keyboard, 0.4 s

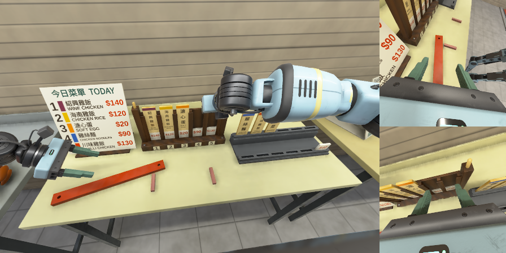R 86 325 429, -8 72 69, 99 0 11, 60. L -325 423 261, 77 61 17, 22 0 -98, 69. Base. Head -7 44. Camera 1364, 0 70 72, 100 0 0

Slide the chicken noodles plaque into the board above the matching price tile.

R> d95 f12 w12
